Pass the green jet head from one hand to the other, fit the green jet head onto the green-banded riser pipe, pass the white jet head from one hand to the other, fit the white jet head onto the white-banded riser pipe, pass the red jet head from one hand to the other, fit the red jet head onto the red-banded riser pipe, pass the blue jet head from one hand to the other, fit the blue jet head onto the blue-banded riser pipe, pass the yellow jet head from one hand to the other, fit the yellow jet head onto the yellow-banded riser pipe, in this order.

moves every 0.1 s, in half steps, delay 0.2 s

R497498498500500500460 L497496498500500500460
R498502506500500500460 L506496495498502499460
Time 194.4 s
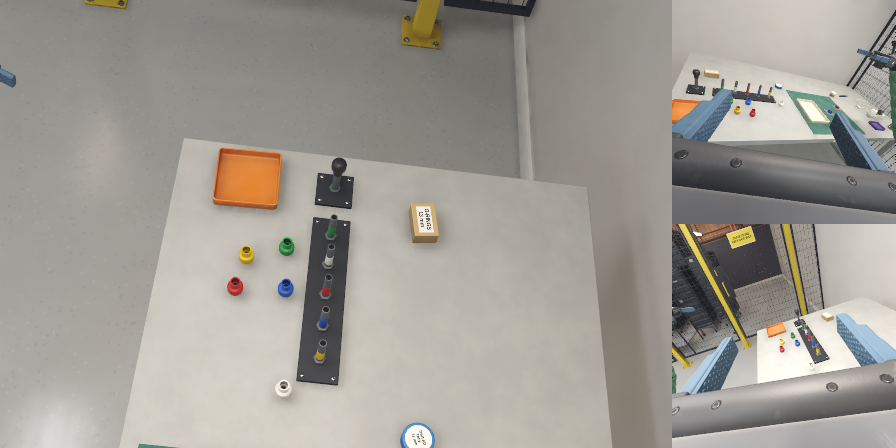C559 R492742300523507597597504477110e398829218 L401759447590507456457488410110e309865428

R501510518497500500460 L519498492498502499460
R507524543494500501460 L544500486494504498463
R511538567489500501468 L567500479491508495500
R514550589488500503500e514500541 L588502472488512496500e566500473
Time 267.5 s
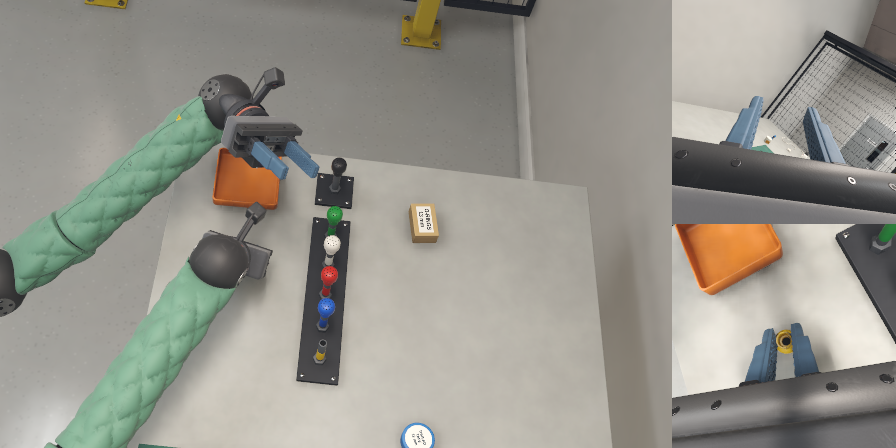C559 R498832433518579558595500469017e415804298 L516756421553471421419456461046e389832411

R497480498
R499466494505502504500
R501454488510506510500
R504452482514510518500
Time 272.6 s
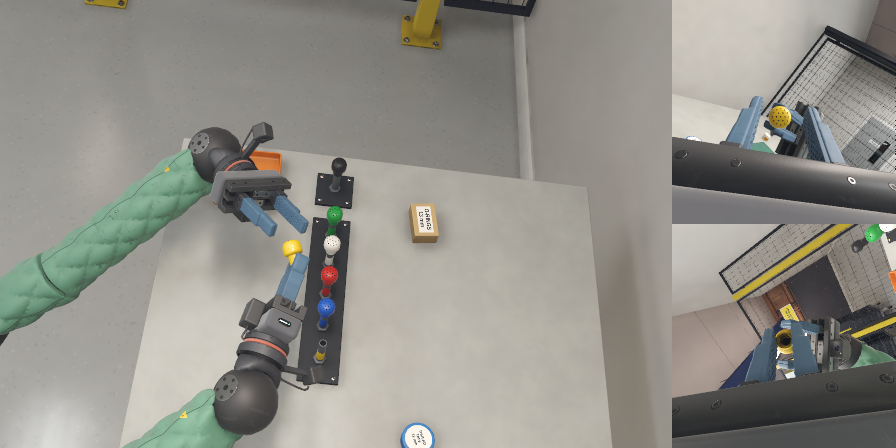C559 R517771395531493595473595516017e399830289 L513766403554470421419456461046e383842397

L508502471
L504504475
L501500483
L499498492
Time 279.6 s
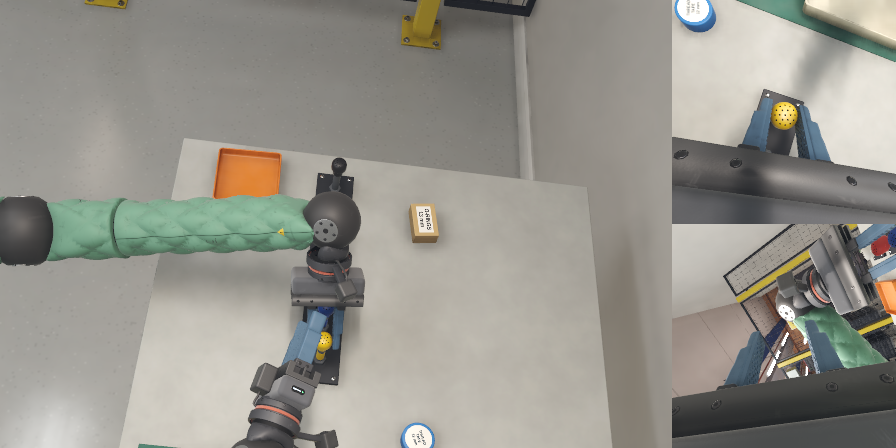C559 R522773372531493595473595516046e400833276 L530819382502582442400500497026e406805421

hold
hold
hold
hold
hold
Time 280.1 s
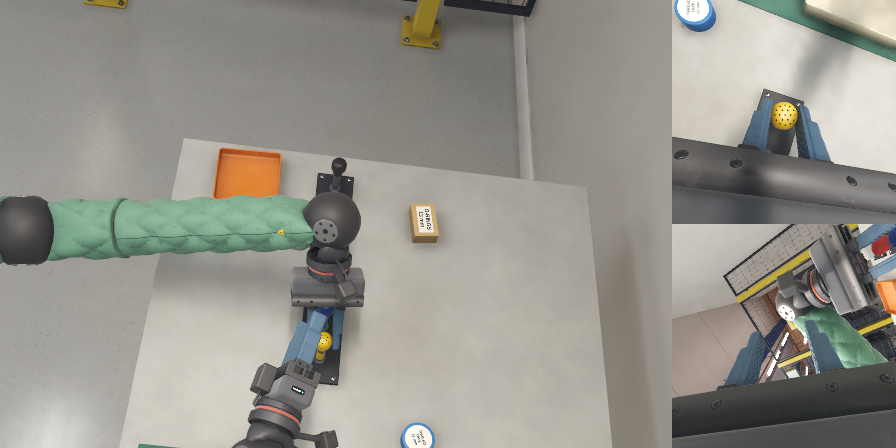C559 R522773372531493595473595516046e400833276 L530819382502582443400500497026e405805422

L498492499
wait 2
L496500499
L496506499
hold
L498506499502500501519
hold
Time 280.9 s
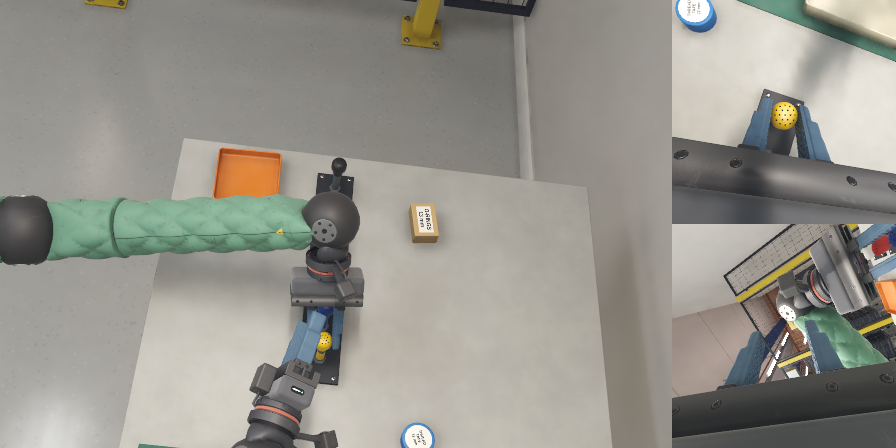C559 R522773372531493595473595516046e400833276 L530819382503582442400501497026e405806422

hold
L497502498500500500500
hold
L494486501
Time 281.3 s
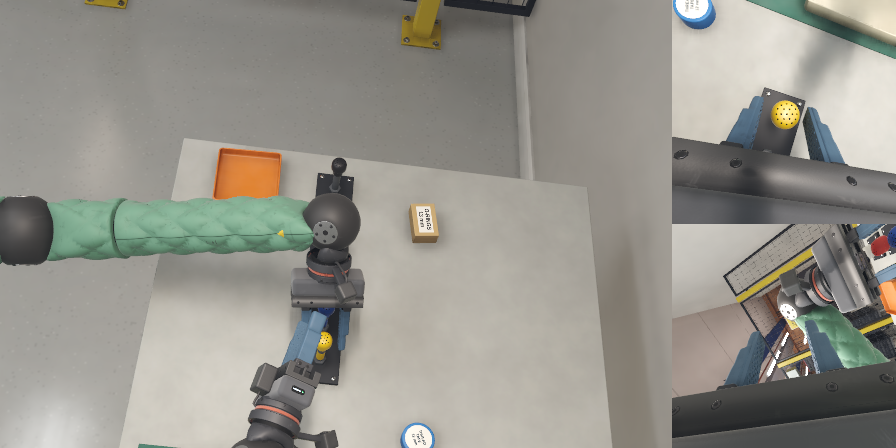C559 R522773372531493595473595516046e400833276 L530821382502582443400500497045e405806422

L496472502
L498454509e520472490
L499438512e522466492
L498418516e525456497
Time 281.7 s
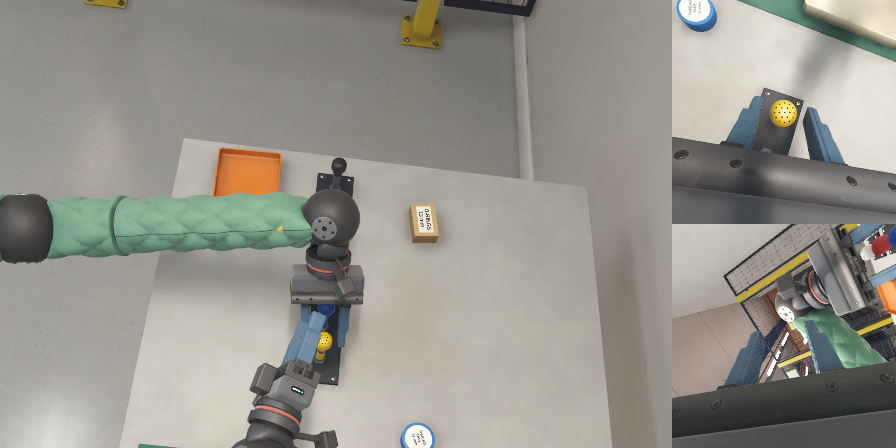C559 R522773372531493595473595516046e400833276 L529816383502582443400500497045e406804422

L497408520
L497406523e524434521
L496412522e520426536
L496432518e516432535
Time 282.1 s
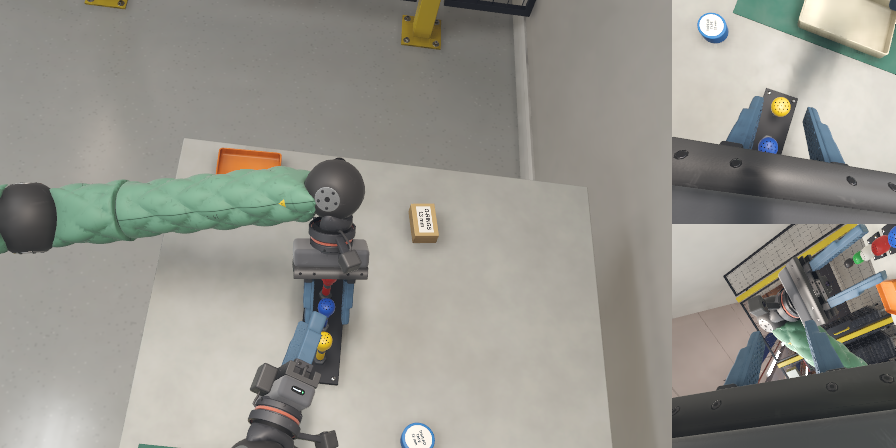C559 R522773372531493595473595516046e400833276 L530800387502582443400500497045e408797426

L497456510
L498476503
hold
hold
